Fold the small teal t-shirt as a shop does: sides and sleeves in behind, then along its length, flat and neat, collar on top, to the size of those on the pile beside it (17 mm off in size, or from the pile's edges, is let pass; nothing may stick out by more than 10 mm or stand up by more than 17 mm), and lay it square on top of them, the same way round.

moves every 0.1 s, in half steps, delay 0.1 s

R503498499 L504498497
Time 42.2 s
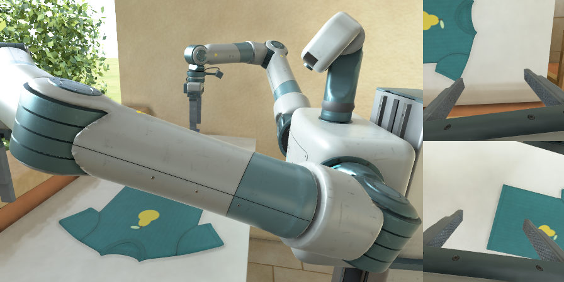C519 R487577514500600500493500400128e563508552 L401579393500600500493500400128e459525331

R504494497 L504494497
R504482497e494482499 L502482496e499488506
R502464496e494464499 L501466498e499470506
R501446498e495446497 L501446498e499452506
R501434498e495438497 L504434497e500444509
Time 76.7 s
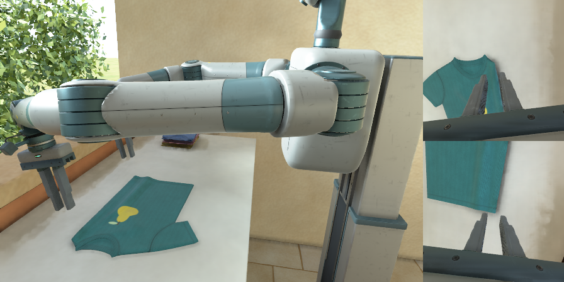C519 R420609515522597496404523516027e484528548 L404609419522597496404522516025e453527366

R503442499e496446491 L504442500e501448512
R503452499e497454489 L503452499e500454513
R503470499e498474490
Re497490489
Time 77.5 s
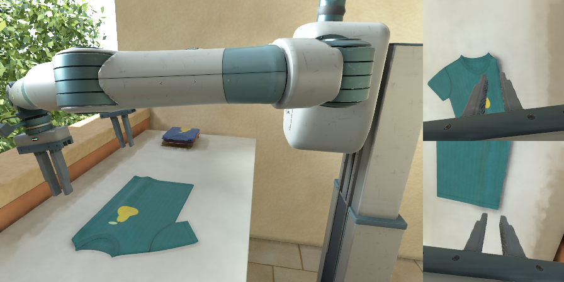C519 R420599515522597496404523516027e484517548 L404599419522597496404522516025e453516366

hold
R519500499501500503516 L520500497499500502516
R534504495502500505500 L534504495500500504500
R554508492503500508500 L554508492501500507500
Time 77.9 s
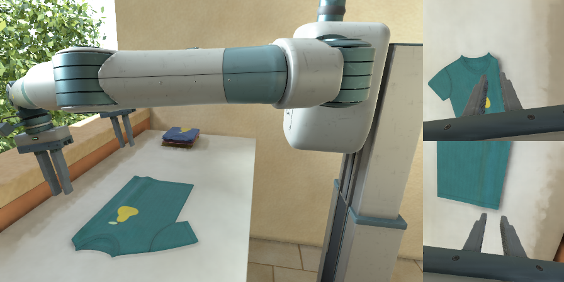C519 R420599515522597496404522516043e484516548 L404599419522598496404522516037e453516366

R566508487502500510500 L565508491503500508500
R577510486502500510500 L578510489503500508500e518496431
R583512487500500509500 L583512487502500510500e517496432
R589514485499500511500 L588514487503500511500e520494431
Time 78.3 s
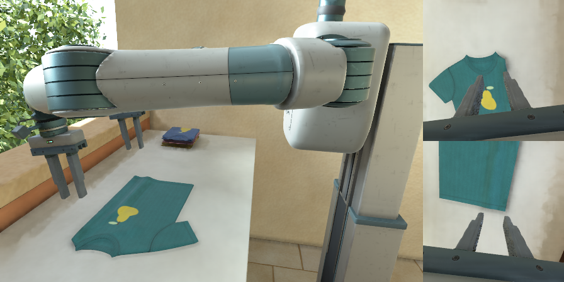C519 R429600513517599498403517516043e489515558 L413600417517598497403518516041e455515355

R591518484499502511500 L592516487503500511500
R591514484501502512500 L593514485503500511500
R594514484502500510500 L595516486502500510500
R594516484502500510500 L592516487502498510500
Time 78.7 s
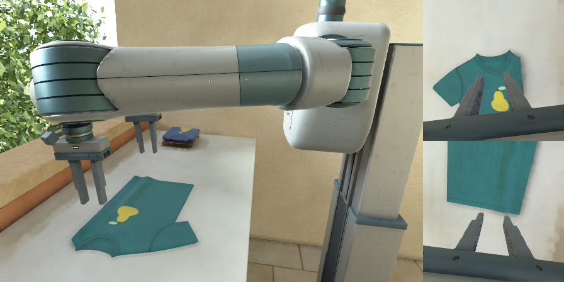C519 R443603511510599498402510516043e497515568 L427603415510599498402511517041e459514343

R589516485502500510500 L590516488503498508500
R583514487502500510500 L582514489503500508500e517502464
R576512488502500510500 L578512489503500508500e516506470
R567510488500500509500 L568510490503500508500e513504475
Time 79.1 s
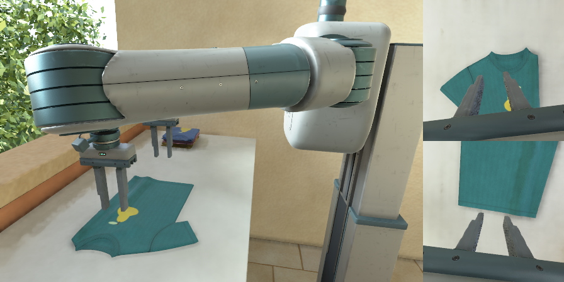C519 R457606508504600500401504517043e503516575 L442606413504600499401505516041e462515335

R557510489 L559510490502500505500
R540506492500500504500 L539506493
hold
R510500498500500500500 L507498499500500500500
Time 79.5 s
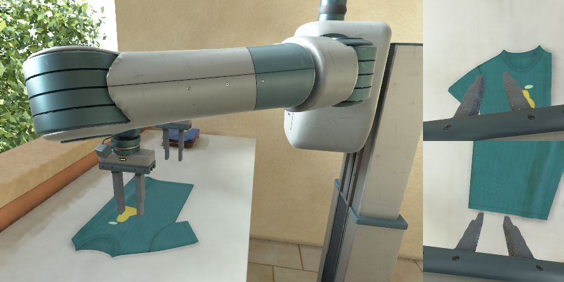C519 R467608507499600500401499517043e507517578 L451608411500600500401500516041e464516331

hold
hold
L503498499
hold
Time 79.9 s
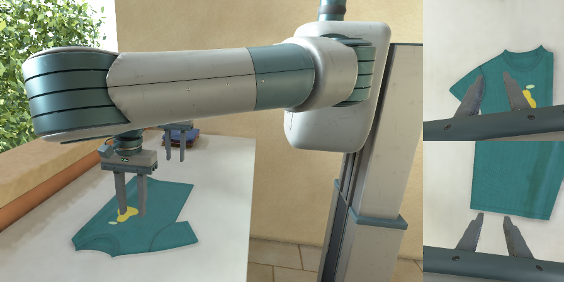C519 R468608506499600500401499517043e507518579 L452608411500600500401500516041e464516331

R500498500
L501500498
R498498499
hold
hold
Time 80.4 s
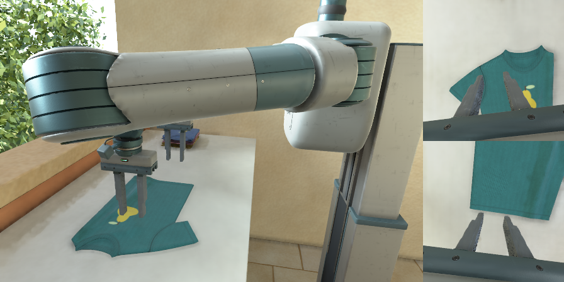C519 R468608506499600500401500517043e507518579 L452608411500600500401500516041e464516331

L502498501
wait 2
R502510501 L502510501
R502524501e493508492 L500524500
R502538501 L500538500
R500546500 L500546500
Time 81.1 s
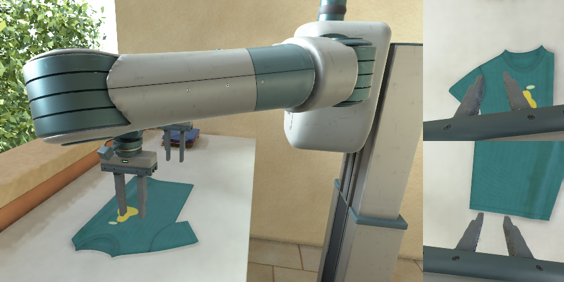C519 R468609506500600500401500517043e507518578 L452609411500600500401500516041e464517331

R500554500 L500554500
R500558500 L500558500499500502500
R498562499 L500560500
R499560497 L499560502
